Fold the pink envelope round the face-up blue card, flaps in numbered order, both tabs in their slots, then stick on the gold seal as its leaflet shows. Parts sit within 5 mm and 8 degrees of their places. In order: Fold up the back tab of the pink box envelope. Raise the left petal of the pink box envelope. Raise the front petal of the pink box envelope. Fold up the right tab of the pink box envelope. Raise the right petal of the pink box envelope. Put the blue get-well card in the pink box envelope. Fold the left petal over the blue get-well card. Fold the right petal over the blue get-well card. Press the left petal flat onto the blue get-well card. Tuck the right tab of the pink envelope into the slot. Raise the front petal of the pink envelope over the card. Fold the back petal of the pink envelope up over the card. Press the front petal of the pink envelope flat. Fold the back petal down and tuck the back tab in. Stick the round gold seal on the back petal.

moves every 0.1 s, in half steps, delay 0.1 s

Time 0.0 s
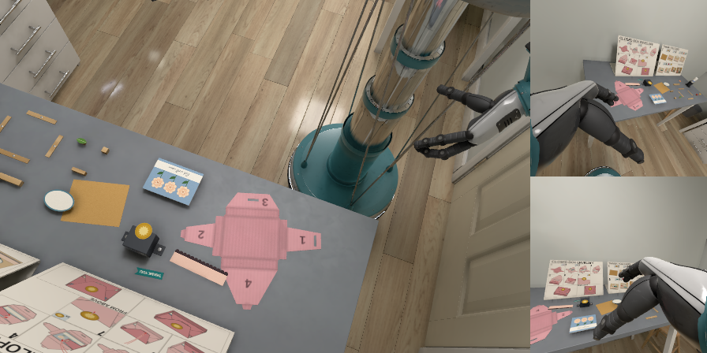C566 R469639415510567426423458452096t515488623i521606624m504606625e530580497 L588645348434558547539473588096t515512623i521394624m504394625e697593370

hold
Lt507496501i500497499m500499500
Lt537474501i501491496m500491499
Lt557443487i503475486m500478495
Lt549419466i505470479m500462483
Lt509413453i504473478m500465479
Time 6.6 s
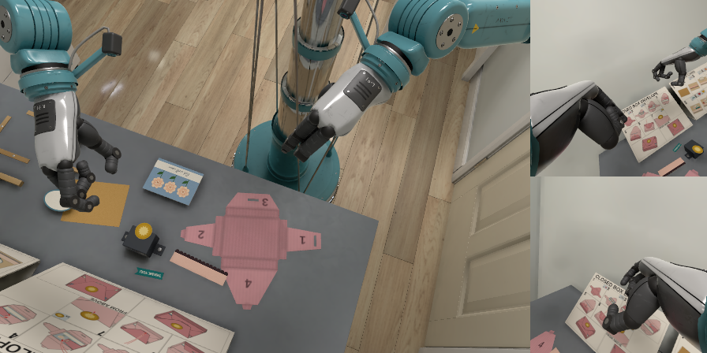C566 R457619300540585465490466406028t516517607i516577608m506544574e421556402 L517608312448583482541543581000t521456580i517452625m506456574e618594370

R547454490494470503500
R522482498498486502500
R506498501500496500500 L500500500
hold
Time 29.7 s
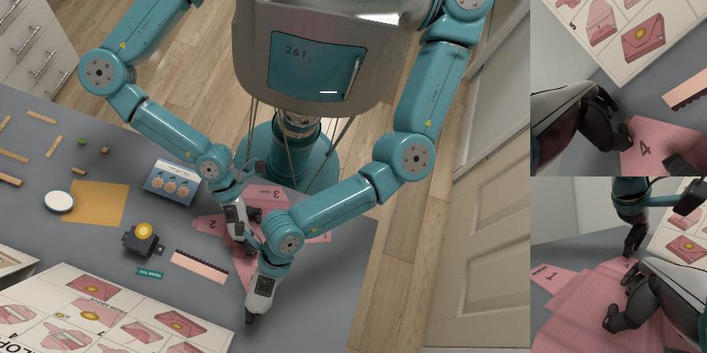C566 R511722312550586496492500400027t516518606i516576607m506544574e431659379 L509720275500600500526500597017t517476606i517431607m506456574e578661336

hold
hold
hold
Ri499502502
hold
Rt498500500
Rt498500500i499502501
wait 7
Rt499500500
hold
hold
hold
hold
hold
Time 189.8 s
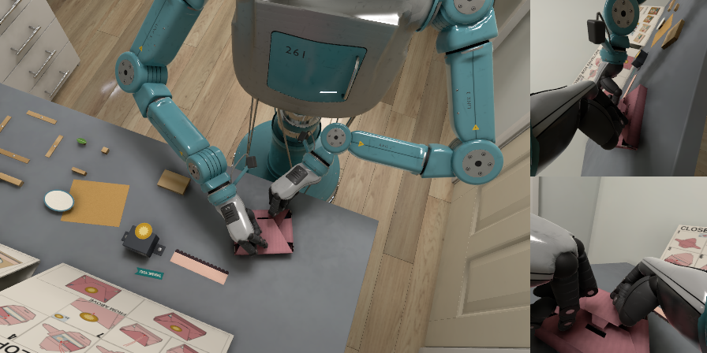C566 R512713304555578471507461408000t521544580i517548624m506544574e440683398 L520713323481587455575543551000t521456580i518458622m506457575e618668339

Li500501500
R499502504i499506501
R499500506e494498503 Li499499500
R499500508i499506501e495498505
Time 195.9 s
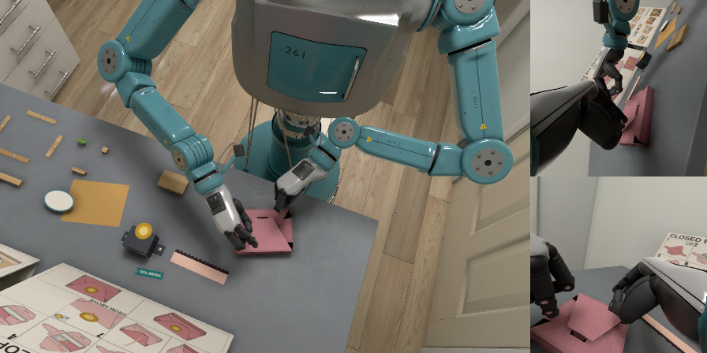C566 R506703306555578471507461408011t519535611i517573629m505549600e432676400 L523707324481587455575543551000t521456580i518453624m506457575e621666338

Rt499473500i505518496m502532507
Rm501517500
Rt500495499m501506499
hold
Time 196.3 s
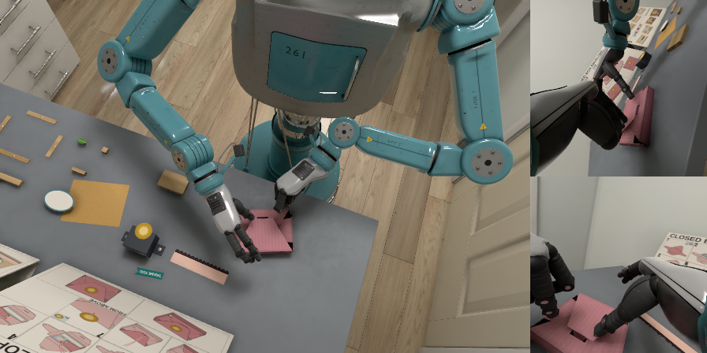C566 R506703306555578471507461408096t515489624i524605625m506602626e432676400 L523707324481587455575543551000t521456580i518453624m506457575e621666338

R496500501498502500500t500507501i500496501m500496500 L500500500502500500500
R481498507495508505500t500513501i500490501m500490500 L501498494508500501500
R466496516492514510500t500513501i500488500m500488500 L504496487513502502500e512476490
R450496525488520514500t500510501i500492499m500488500 L507494481519504503500
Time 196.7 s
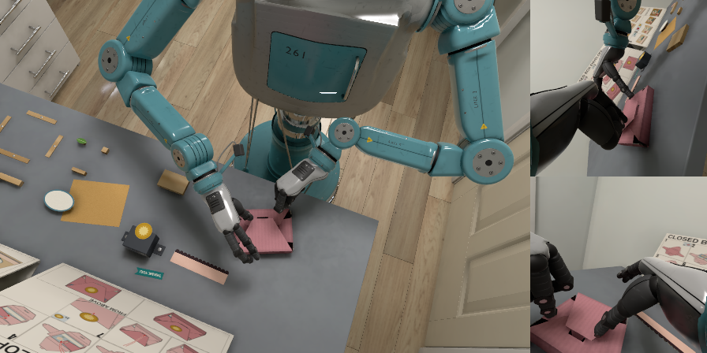C566 R504703307553579468505460409092t515494624i524600626m506601625e432677402 L523707323481588457575541552000t521456580i518453624m506457575e622665338

R440496529485524517500t500504499i500492499m500488500 L506492477523504504500
R436496530483526517500t500503498i500489500m500488500 L505492473525506506500
R434496530483526517500t500507499i500487500m500488500 L505494473525506506500
R434498530483526519500t500510500i500488500m500488500 L506494475525506506500
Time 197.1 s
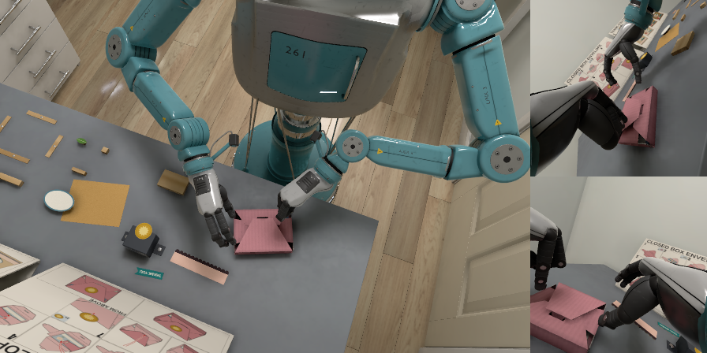C566 R492702312538580453496451413066t515504625i524586625m506585625e433681416 L524706319477593472575535555000t521456580i518453624m506457575e626658335

R436500530483528519500t500511500i500488500m500488500e525518571 L505496473525504504500
R438500527483528519500t500511500i500488500m500488500e532518567 L503496473525504504500
R437500525483526517500t500510500i500493500m500495500 L503498473525506504500
R435502526483526517500t500510500i500495500m500495500 L505500473525506506500
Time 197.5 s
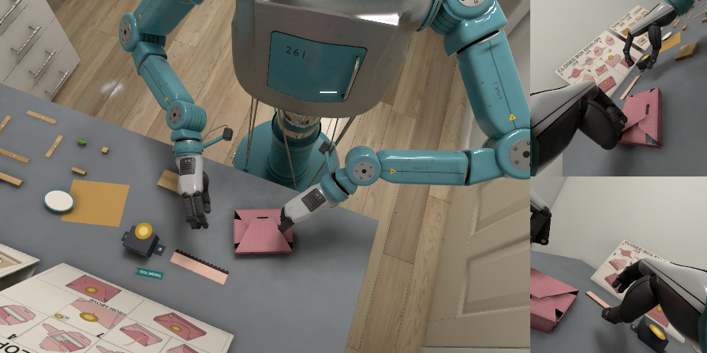C566 R477701318517577438487439422038t515517625i524570625m506570626e437685431 L525705314473596490576527559000t521456580i518453624m506457575e629651333

R435504524483528519500t500500499i500499500m500498500 L503502473527506505500
R435508522483528519500t500508498i499493499m500493498 L503502473527504505500
R434510520483526517500t500503500i500498500m500499500 L502504475525504504500
R438516515485526517500e599530529 L500506480525506504500e465430474
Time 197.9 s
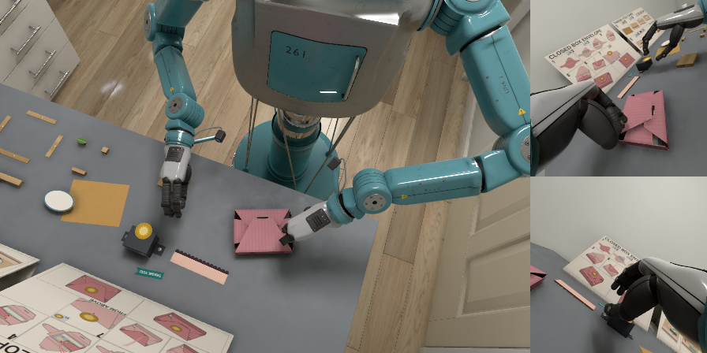C566 R463702322495569428482428433026t515524624i524565625m506564625e450690443 L526705310469595510578519560000t521456580i518453624m506457575e628643330

R445520510485524517500t500502501e610532511 L500504476521504504500e457428475
R460524501488520514500t500508498i500496499m500496498e612530492 L501502471515500503500e482484491
R477524496492514510500t500502500i500501500m500501500e600522480 L503502483513500502500e507538507
R491514495m500501500e560512483 L504502497510502500500
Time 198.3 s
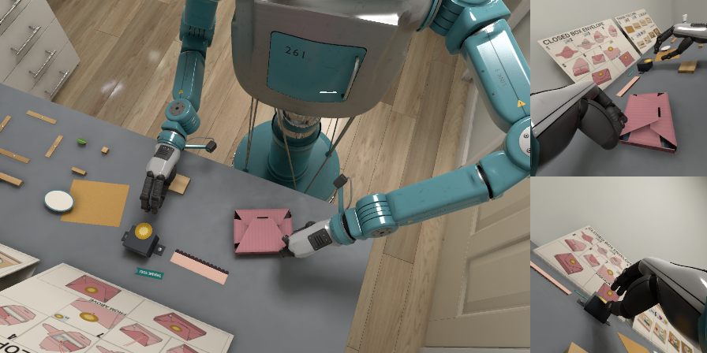C566 R450705324475559423480420444019t516529624i524563625m506564625e471696447 L525706305467591524579513560000t521456580i518453624m506457575e622632326

Re521504492 L502500500
hold
hold
hold
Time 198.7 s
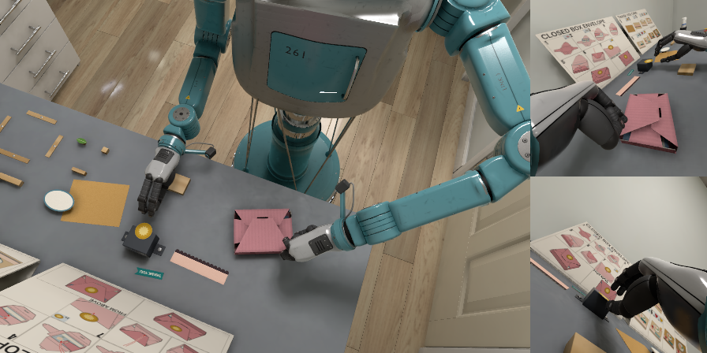C566 R449707324472557423480418446020t515529624i524565625m506564625e479697445 L526706304467590528579510560000t521456580i518453624m506457575e623637327

hold
hold
hold
R498506490
R495512481e495506481
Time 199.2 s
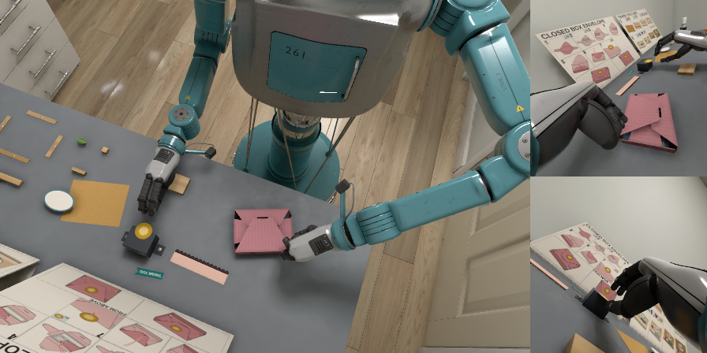C566 R449707323472557423480418446020t515529624i524565625m506564625e479697445 L526706304467590528579510560000t521456580i518453624m506457575e623637327

R489514472e477506474
R486512468e467504471
R489508470e469502473
R492504477e474500480
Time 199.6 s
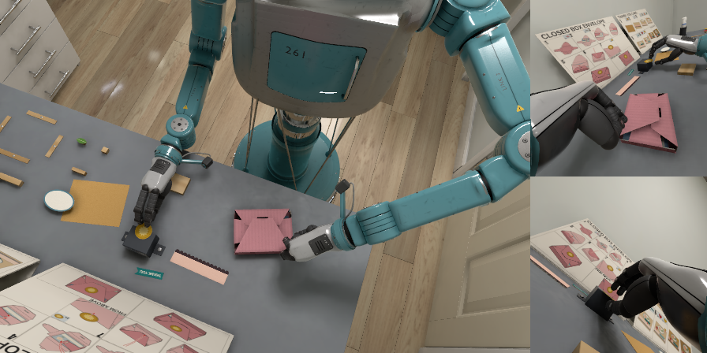C566 R447710317472557423480418446020t515529624i524565625m506564625e476698440 L526706304467590528579510560000t521456580i518453624m506457575e623637327

R496500487e484500489
R497502496
R500500500
Rt500503500i500498500m500498500
